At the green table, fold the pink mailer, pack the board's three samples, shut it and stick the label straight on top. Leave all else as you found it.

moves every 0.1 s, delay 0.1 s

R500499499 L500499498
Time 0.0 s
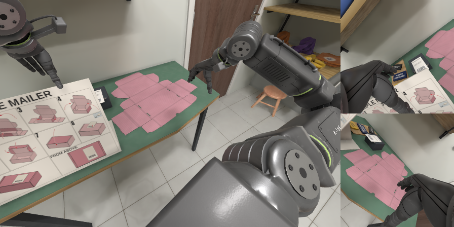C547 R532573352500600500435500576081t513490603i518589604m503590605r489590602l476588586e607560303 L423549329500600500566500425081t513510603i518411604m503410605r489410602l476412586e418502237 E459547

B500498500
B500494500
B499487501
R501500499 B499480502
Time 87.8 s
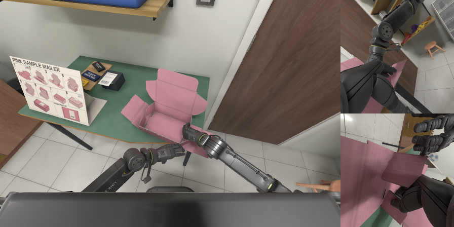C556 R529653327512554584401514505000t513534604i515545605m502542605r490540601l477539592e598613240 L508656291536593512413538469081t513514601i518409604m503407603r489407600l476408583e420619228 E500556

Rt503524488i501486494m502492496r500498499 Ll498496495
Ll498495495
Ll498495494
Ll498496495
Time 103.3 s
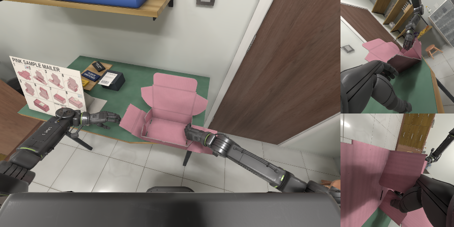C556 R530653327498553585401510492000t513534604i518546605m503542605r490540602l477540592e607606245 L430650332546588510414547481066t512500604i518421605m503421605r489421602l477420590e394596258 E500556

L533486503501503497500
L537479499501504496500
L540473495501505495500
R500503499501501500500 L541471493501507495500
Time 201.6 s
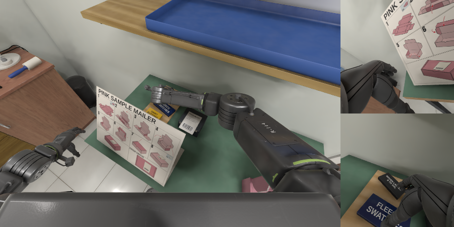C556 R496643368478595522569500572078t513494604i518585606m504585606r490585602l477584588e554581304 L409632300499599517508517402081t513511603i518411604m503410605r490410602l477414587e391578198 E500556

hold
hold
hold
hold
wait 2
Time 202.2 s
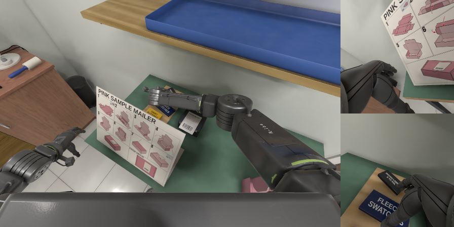C556 R495644366478595522571500571078t513494604i518585606m504585606r490585602l477584588e552582304 L409632300499599517508517402081t513511603i518411604m503410605r490410602l477414587e391579198 E500556

R502499499
hold
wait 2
R500515499
R499530499
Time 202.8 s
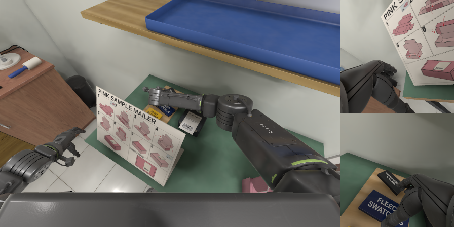C556 R495644366478595522571500571078t513494604i518585606m504585606r490585602l477584588e552582304 L409632300499599517508517402081t513511603i518411604m503410605r490410602l477414587e391579198 E500556

R499538499
R500533499501499500500
R500521499
R501511498
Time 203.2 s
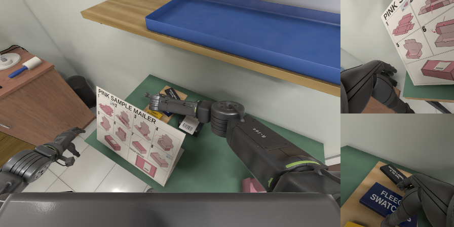C556 R495655366478595522570500571078t513494604i518585606m504585606r490585602l477584588e548586301 L409632300499599517508517402081t513511603i518411604m503410605r490410602l477414587e391579198 E500556

hold
hold
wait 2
Rt500506500i500497500m500496500r500494500l500496502
Rt500511500i500491500m500490500r500489500l500491504
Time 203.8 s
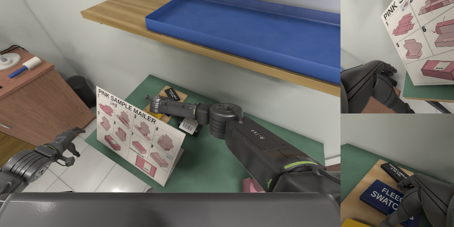C556 R495656366478595522570500571078t513494604i518585606m504585606r490585602l477584588e547588300 L409632300499599517508517402081t513511603i518411604m503410605r490410602l477414587e391579198 E500556

Rt500511500i500491500m500489500r500488500l500490504
Rt500510499i500491499m500489499r500488500l500489502
Rt500510500i500491500m500488500r500493500l500492501
Rt499500500i500490500m499500500r500501500l500496500
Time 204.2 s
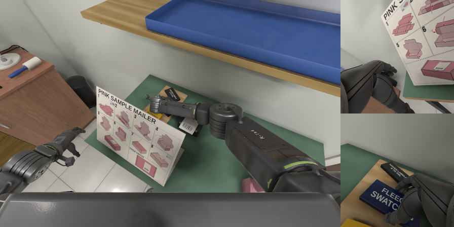C556 R495656366478595522570500571057t513505605i518575606m504574606r490573602l477573592e547588300 L409632300499599517508517402081t513511603i518411604m503410605r490410602l477414587e391579198 E500556

Rt499507500i500501500m500501500r500499500l500501500
Rt499515500i500501500m500501499
Rt500513500i500503500r500499500
Ri500499500m500497500
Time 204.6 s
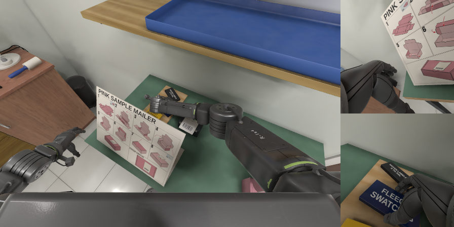C556 R495656366478595522570500571056t513505604i518573606m503574605r489573602l477571592e547588300 L409632300499599517508517402081t513511603i518411604m503410605r490410602l477414587e391579198 E500556

Ri500496500m500496500
Rt500511499i500495500m500495500
R501499500t500513499
Rt500515499i500495500m500495499l500499500
hold
Rt500515499i500495500m500494499r500497500l500499500
Rt500514499
Rt499508500i499499500m500496500r501498500
R501497499
R501493499
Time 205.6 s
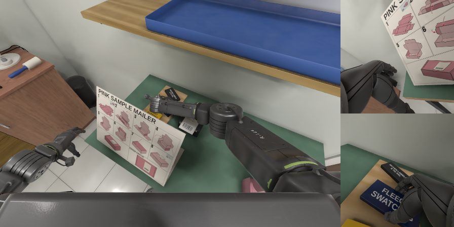C556 R495656366478595522570500571053t513507605i518572605m503574605r489573602l477571592e547587300 L409632300499599517508517402081t513511603i518411604m503410605r490410602l477414587e391579199 E500556

R502483500e505491507
R503471503t500509499i500497500r500499500l500499500e509485510
R508462512t501509499i500496500m500495499r499499500l500497500e513479512
R516458525501501499500t501510499i500496500
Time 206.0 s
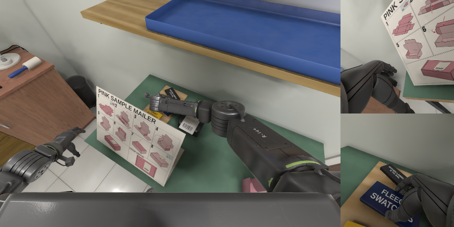C556 R495652367478595522570500571049t513511605i517571605m503573606r490572602l477571592e549585302 L409632300499599517508517402081t513511603i518411604m503410605r490410602l477414587e391578198 E500556

R524460538t500512498i500495499m501493499r500498500l501500500
R530463548502502498500t499514498i500496500m501493499l501500500
R534466554502501498500t500514498i500496500l500499500
R535467556503501498500l500499500
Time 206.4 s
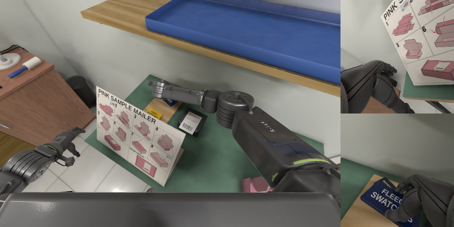C556 R501640377479595523571498571046t514511605i517568605m503572605r490572602l477570592e552579305 L409632300499599517508517402081t513511603i518411604m503410605r490410602l477414587e391579198 E500556

R530472547
R520481530l500499500
hold
hold
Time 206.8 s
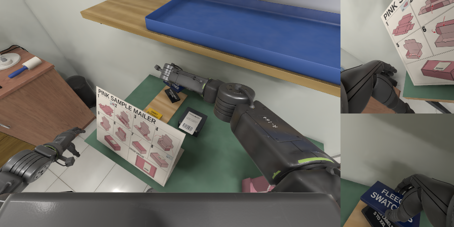C556 R510631392481595525571496570046t514511605i517568605m503572605r490572602l477570592e549573307 L409632300499599517508517402081t513511603i518411604m503410605r490410602l477414587e391578198 E500556

hold
hold
hold
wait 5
B498499500
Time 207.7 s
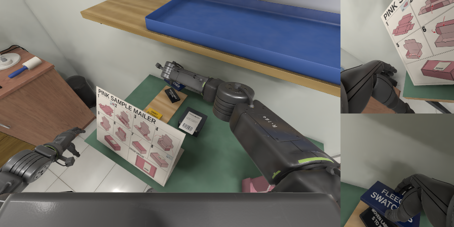C556 R511631393481595526571495570046t514511605i517568605m503572605r490572602l477569592e549573307 L409632300499599517508517402081t513511603i518411604m503410605r490410602l477414587e391578198 E500556

B492496499
B481492499
B470487498
B460483498
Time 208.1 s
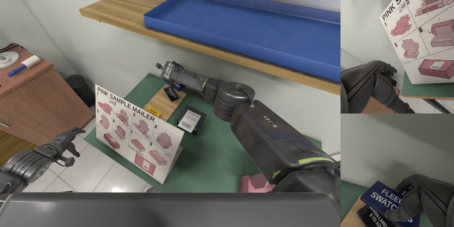C556 R511631392482595525571495570046t514511605i517568605m503572605r490572602l477569592e549573307 L409632299499599516508516402081t513511603i518411604m503410605r490410602l477414587e391578197 E500556

B452479497
B445477497
B440474496
R501499499 B437473496
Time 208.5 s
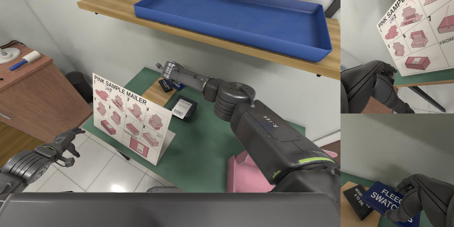C556 R511631393481595526571495570046t514511605i517568605m503572605r490572602l477569592e548573310 L409632299499599517508517402081t513511603i518411604m503410605r490410602l477414587e390578200 E500556

B435472496
B436473496
B438473497
B443475497
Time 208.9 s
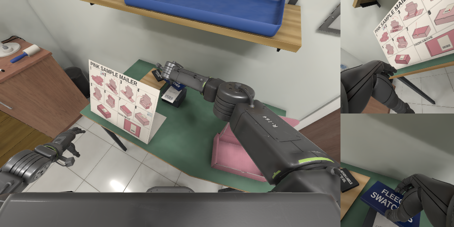C556 R511630394481595526571495570046t514511605i517568605m503572605r490572602l477569592e547573311 L409632300498599517508517402081t513511603i518411604m503410605r490410602l477414587e389578201 E500556

B448478497
B456481497
B465485498
B475489499
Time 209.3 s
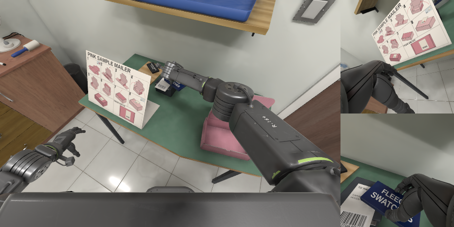C556 R511630394481595526571495570046t514511605i517568605m503572605r490572602l477569592e547573310 L408632300498599517508517402081t513511603i518411604m503410605r490410602l477414587e389579201 E500556

B486494499
hold
hold
hold
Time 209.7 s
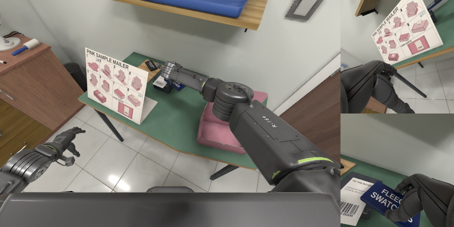C556 R511630394481595526571495570046t514511605i517568605m503572605r490572602l477569592e548573308 L408632300498599517508517402081t513511603i518411604m503410605r490410602l477414587e390579199 E500556

hold
hold
hold
hold
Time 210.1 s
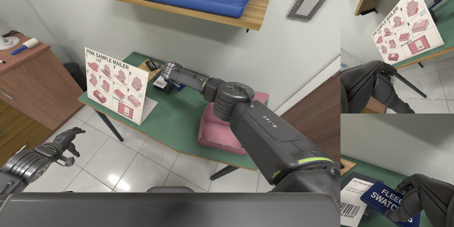C556 R511631393481595526571495570046t514511605i517568605m503572605r490572602l477569592e549573307 L409632300499599517508517402081t513511603i518411604m503410605r490410602l477414587e391578198 E500556

hold
R502502480498492501500
R503504459495485502500
R506506441493478503500
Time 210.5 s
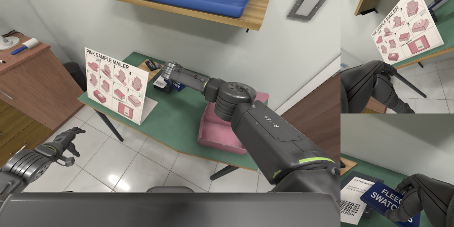C556 R511631391480595524569496572046t514511605i517568605m503572605r490572602l477569592e550573307 L409632300499599517508517402081t513511603i518411604m503410605r490410602l477414587e391578198 E500556

R507507433492476504500e573506490
R506508431491474504500e565503487
R505507431491474504500e558501485
R506506431491476504500e553500482
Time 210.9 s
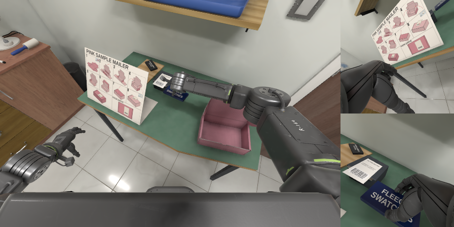C556 R512633372473596511549504587046t514511605i517568605m503572605r490572602l477569592e572575305 L408632300499599517508517402081t513511603i518411604m503410605r490410602l477414587e390578198 E500556

R509504430492478504500e551499480
R516499429494482503500e550498477
R521494427496486502500e549496475
R525489427497489501500e549494472
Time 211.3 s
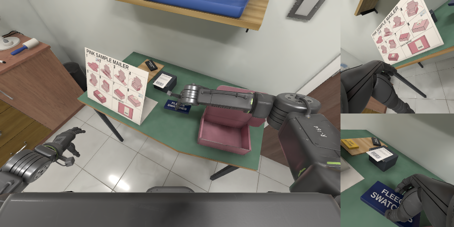C556 R515634350468595498528512595046t514511605i517568605m503572605r490572602l477569592e589575299 L409632300499599517508517402081t513511603i518411604m503410605r490410602l477414587e390578198 E500556

R526487426498491501500e547493470
R527487426498492501500e545492467
R529487427498492501500e544491464
R535489437499491501500e544487459
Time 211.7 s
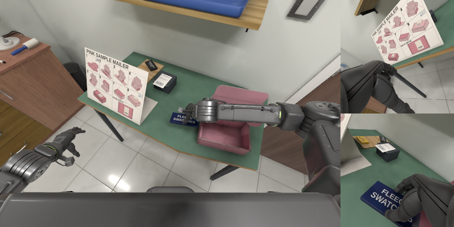C556 R524630325468594493517513598046t514511605i517568605m503572605r490572602l477569592e607573287 L408632300499599517508517402081t513511603i518411604m503410605r490410602l477414587e390578199 E500556

R543492451500490502500
R555498473501489503500
R565503492503488504500
R573506505504487504500
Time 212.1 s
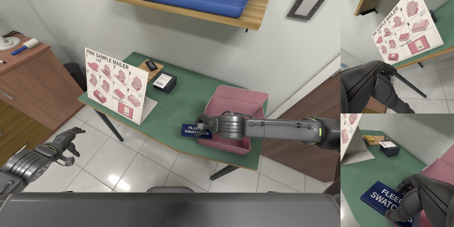C556 R536629314467594490508513599046t514511605i517568605m503572605r490572602l477569592e618569276 L408632300499599517508517402081t513511603i518411604m503410605r490410602l477414587e390578199 E500556

R576507511505487504500
R577508512506487505500
R573510513506488505500
R561522511506491504500
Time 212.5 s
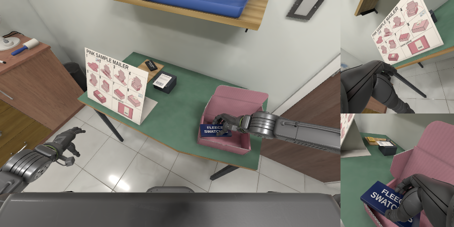C556 R559632317464593489493508599046t514511605i517568605m503572605r490572602l477569592e629560256 L408632300499599517508517402081t513511603i518411604m503410605r490410602l477414587e390578199 E500556

R545535510505494503500
R527551506
R513559503
R504555500
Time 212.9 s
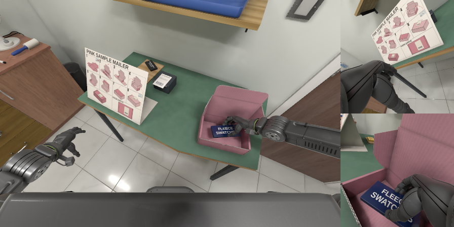C556 R573643320461592491486503599046t514511605i517568605m503572605r490572602l477569592e631559251 L408632300498599517508517402081t513511603i518411604m503410605r490410602l477414587e390578199 E500556

R501543499
R500526498
hold
R500504499
